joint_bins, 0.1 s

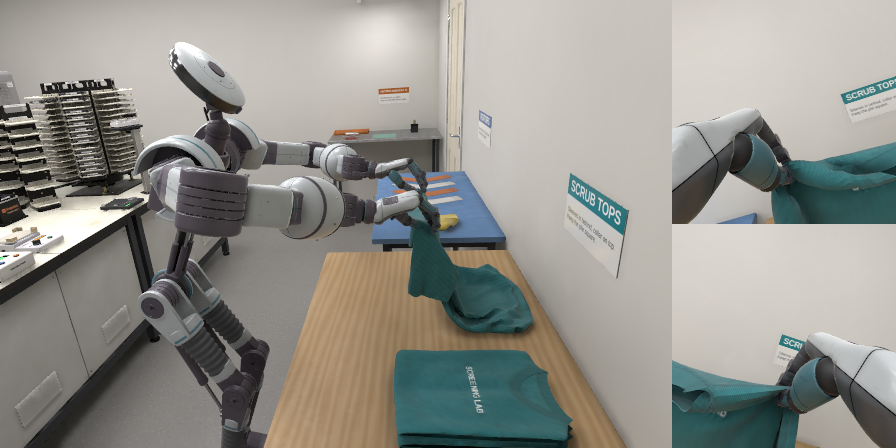R joints -49 120 57 130 -4 -60 121, 735 -172 324, 66 24 -71, 74 -11 66, 0, tips 21 47 155, 29 65 156, 6 63 154. L joints 85 62 -70 131 0 -60 95, 733 166 330, 67 -24 -70, -74 -11 -67, 0, tips 20 -45 155, 29 -65 155, 3 -63 155. Torso joints 480. Base. Camera 632 -1316 763, -12 93 -35, 99 11 -7

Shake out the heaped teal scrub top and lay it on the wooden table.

127 126 120 132 120 130 134 0 128 128 128 128 128 128 128 128 128 121 133 126 132 124 133 134 1 128 128 128 128 128 128 128 128 128 130 128 128 128
